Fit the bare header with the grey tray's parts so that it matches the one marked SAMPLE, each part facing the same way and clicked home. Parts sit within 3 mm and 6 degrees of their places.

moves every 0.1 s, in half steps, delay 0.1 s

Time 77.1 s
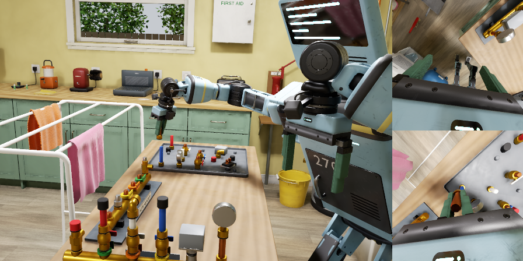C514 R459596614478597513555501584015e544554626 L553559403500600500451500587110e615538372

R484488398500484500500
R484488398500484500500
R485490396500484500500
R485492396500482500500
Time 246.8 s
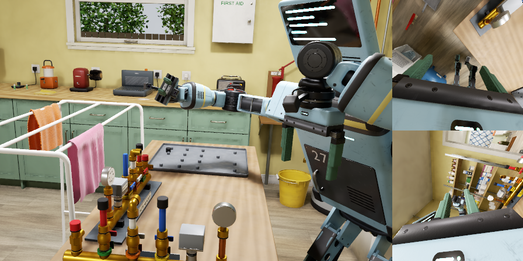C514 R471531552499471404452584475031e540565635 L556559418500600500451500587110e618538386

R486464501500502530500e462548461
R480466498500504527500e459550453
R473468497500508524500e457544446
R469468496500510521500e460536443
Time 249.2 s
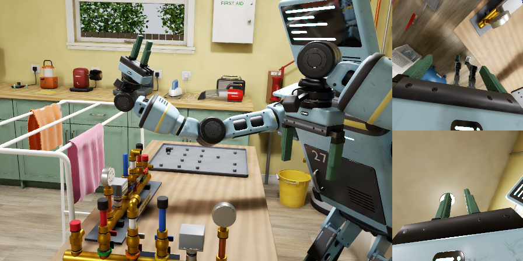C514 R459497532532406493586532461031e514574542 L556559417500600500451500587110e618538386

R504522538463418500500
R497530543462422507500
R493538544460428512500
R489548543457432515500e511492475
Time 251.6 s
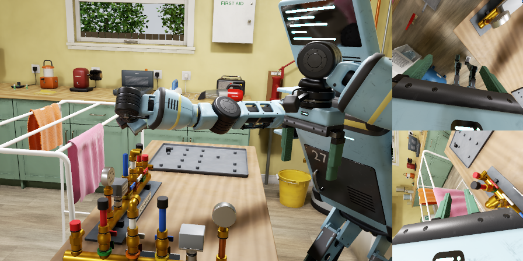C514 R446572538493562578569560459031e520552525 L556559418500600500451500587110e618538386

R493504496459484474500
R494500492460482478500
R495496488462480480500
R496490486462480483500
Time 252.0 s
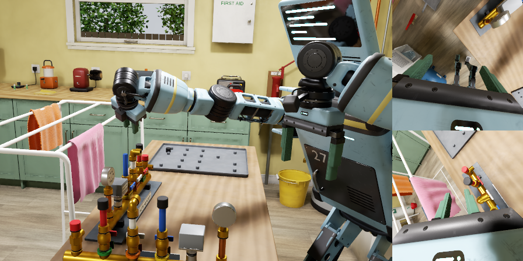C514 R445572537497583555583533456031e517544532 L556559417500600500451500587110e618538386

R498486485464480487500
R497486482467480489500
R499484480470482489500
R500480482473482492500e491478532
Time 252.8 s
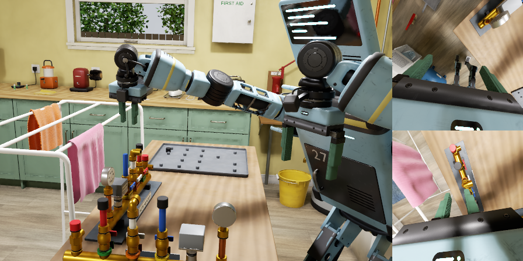C514 R445564529500599513596504473031e515534542 L556559417500600500451500587110e618538386

R502480489483488498500e501486514
R502484491486490498500
R499486492489492501500
R501490493490492499500
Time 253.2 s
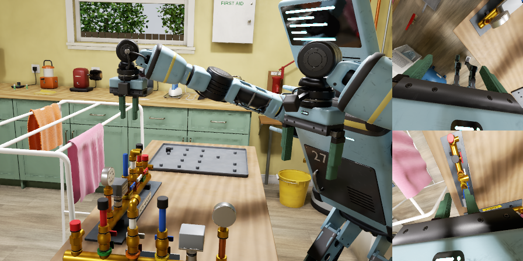C514 R445560527500600502598501481031e516531544 L556559418500600500451500587110e618538386

R502492494493494499500
R500494497
hold
R500500500
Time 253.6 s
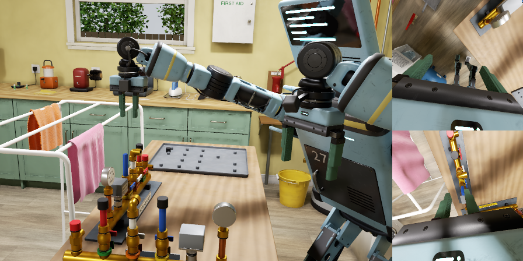C514 R445559526500600499599500484031e515530546 L556559418500600500451500587110e618538386

hold
hold
R501506511500498500500e510518455
R503514524500496500500
R508520534503494500509
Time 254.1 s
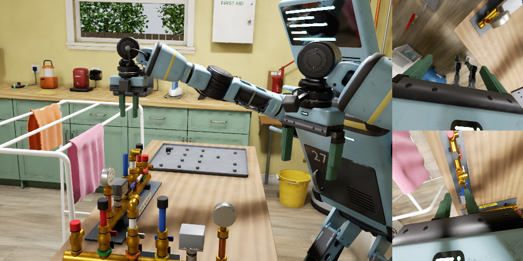C514 R445560528500600498599500485031e517534539 L556559418500600500451500587110e618538386

R511524557503490500500
R512530580504486498500e512522465
R514534593506484500500e512504474 Le500498500
R515536595506484500500e512498484
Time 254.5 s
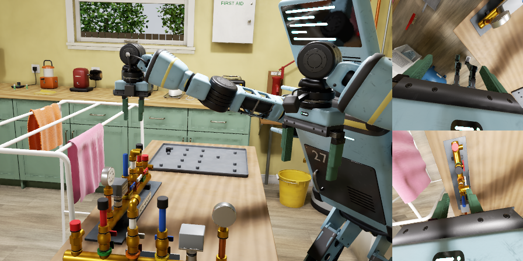C514 R447565542500600500600500493040e519538530 L556558418500600500451500587110e618537386

R516540594507484498500e500504497
R513528597507484501500
R516536597508482499500
R515534595507482501500
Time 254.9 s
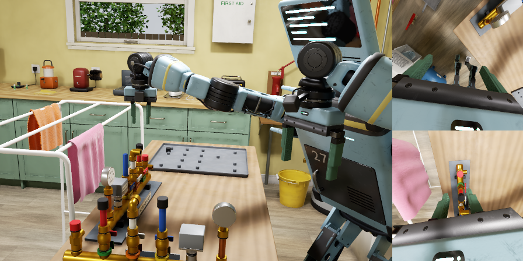C514 R451574563499600504600500506040e519540531 L556559417500600500451500587110e618538386

R513534594506484500500
R515534595506484500500
R515534595506484500500
R513534594504484501500
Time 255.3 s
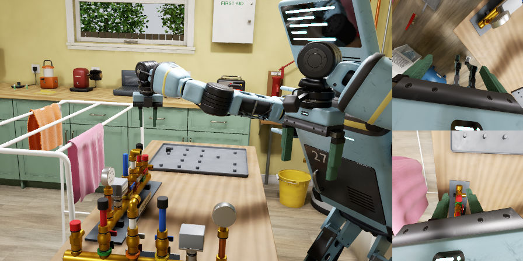C514 R454582584498600508598500519040e515544536 L556559417500600500451500587110e618538386

R513536594506484502500
R513536594506484502500
R513536594506484502500
R513534594504484501500
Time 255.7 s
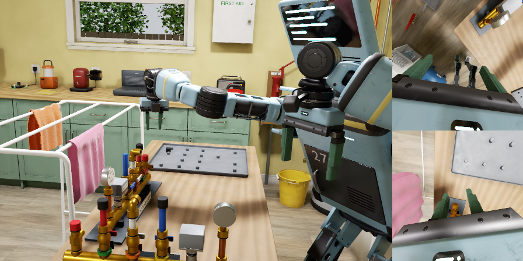C514 R457590605495599511595501531040e511548545 L556559417500600500451500587110e618538386

R513536594504484501500
R513538594506484502500
R514538593506484502500
R513538591506484502500
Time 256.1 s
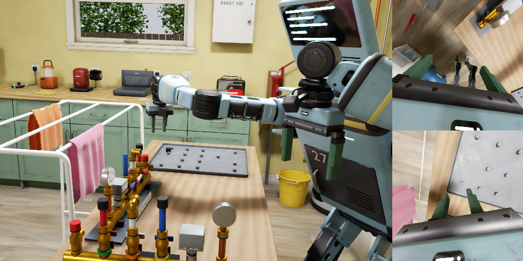C514 R460598626493599514591501542040e508552558 L556559418500600500451500587110e618538386

R513540591506484502500
R511542590503484503500
R513544591503484503500
R511546590505484504500
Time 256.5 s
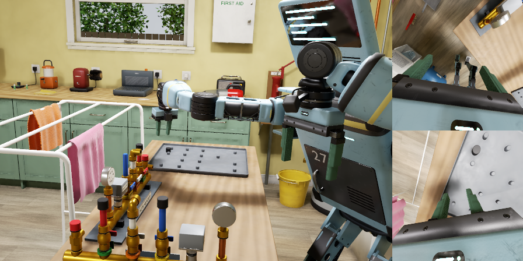C514 R462607646489598516585501553040e507557573 L556559417500600500451500587110e618538386

R511548587505486504500
R512550583505486504500
R510552573503486503500
R508550558503490503500
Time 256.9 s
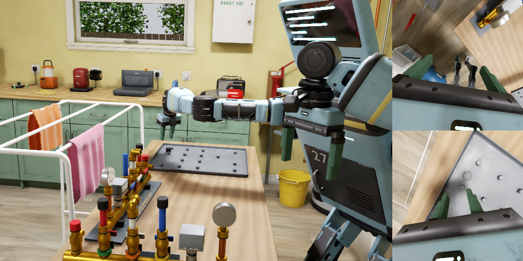C514 R465618665485597517578501563040e510562590 L556559417500600500451500587110e618538386

R505544537503494503500
R501534517
R500516506
R502504501500500500500
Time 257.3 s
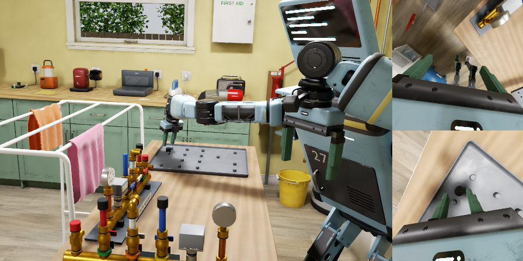C514 R466627672483597518575501566040e512566595 L556559417500600500451500587110e618538386

hold
hold
R500484500
R500466500
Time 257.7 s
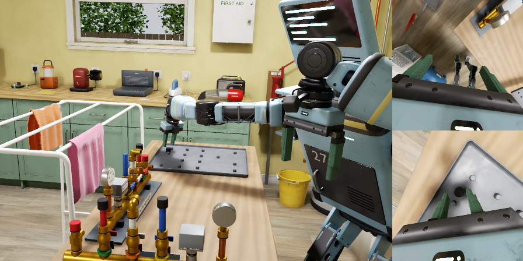C514 R466626672483597518575501566040e512566595 L556559418500600500451500587110e618538386

R500460500
R500466500
R500480500
hold
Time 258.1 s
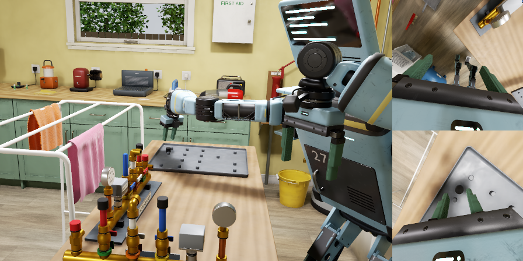C514 R466619672483597518575501566040e511562595 L556559417500600500451500587110e618538386

hold
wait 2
R497498500
R493498502497500500500
R487496502496500499500
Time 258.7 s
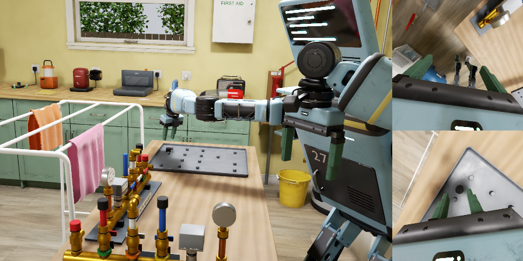C514 R465618672483597517575502566040e512562596 L556559417500600500451500587110e618538386

R485496502494498498500
R486496501491498498500e515504537
R489498498490500496500e517508544
R493500496490500494500e521504545
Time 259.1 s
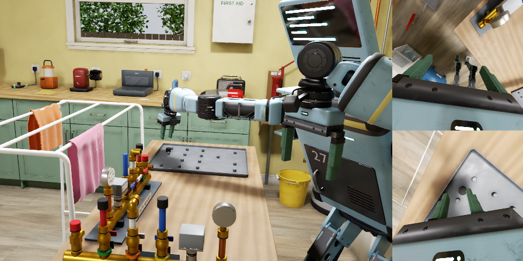C514 R462618673485598512575504566040e515562604 L556559417500600500451500587110e618538386

R498500493489498491500e523500547
R504502490489498491500
R509504489489500491500
R512504489491500489500
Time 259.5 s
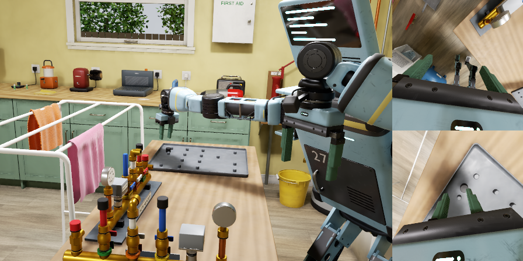C514 R462618671492600504574504567040e520562613 L556559417500600500451500587110e618538386

R514506491494500489500
R514506493495500490500
R510504495495502493500
hold
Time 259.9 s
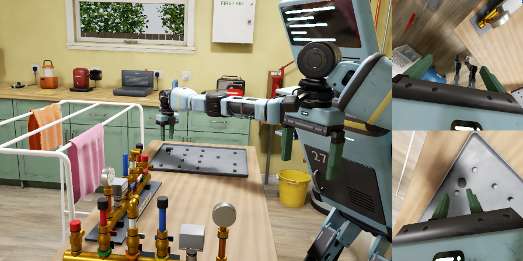C514 R465619669499600499575501566040e524561620 L556559417500600500451500587110e618538386

R501500498
hold
hold
hold
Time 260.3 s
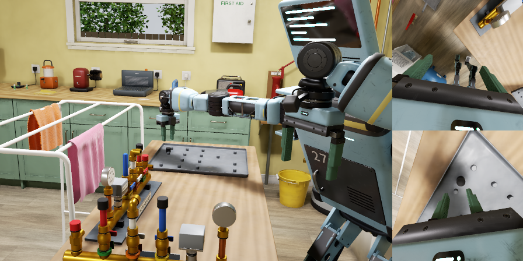C514 R466619669500600499575501566040e525561620 L556559417500600500451500587110e618538386

R498502506505500504500
R499502507509498508500
R499504504511498509500e461524426
R501512508514500512500
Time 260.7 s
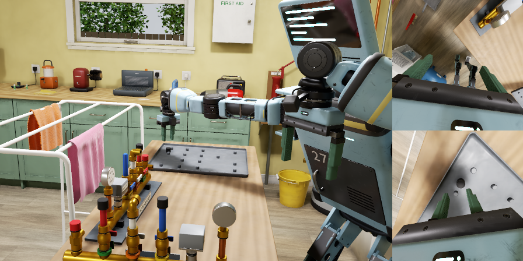C514 R465620670495600504575501566040e518564609 L556559417500600500451500587110e618538386

R501524514520500517500
R502532513520500517500
R502532510515500510500
R502524507509500505500
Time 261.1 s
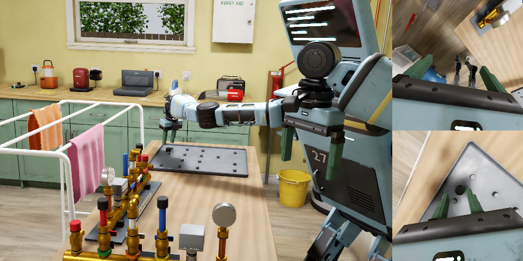C514 R466626673484597516575501566040e513571597 L556559417500600500451500587110e618538386

hold
hold
hold
hold
hold
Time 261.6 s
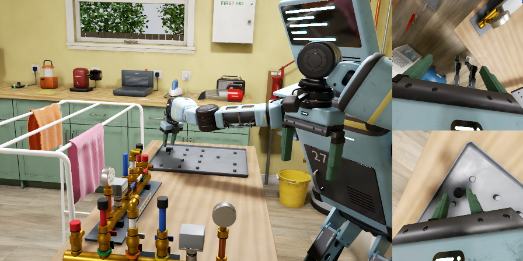C514 R466627673483597518575501566040e513572596 L556559417500600500451500587110e618538386

R500482500
R500466500
R500460500
R500464500
